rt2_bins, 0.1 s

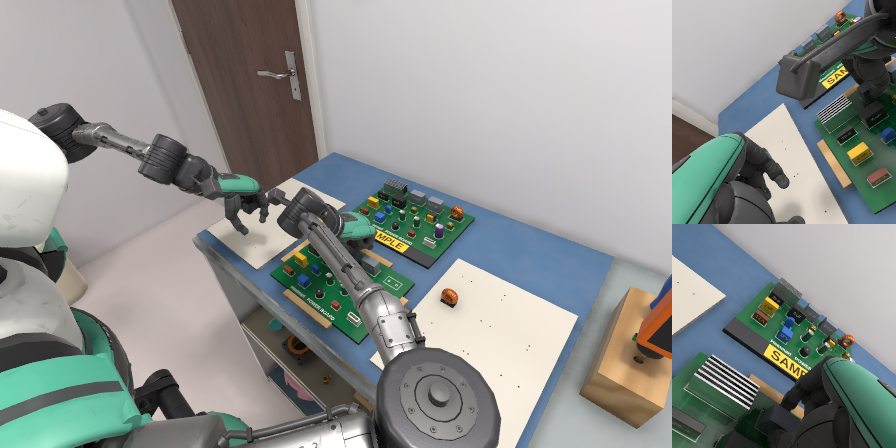R 566 -64 43, 5 1 -100, 100 -1 5, 2, tips 15 36 123, 16 62 125, 7 45 63, -10 43 56, -22 41 51. L 453 103 117, -1 0 -100, -100 -1 1, 17, tips 15 -25 124, 15 -70 125, 7 -43 74, -10 -40 66, -21 -39 60. Base. Camera 216 -425 551, 51 57 -64, 69 -72 -10

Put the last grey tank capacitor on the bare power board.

0 128 129 133 127 126 128 255 126 113 137 125 143 137 128 128 128 128 128 128 128 128 128 128 128 128 128 128 128 210 128 128 128 128 128 128 128 128 128 128 128 128 128 128 128 128 128 128
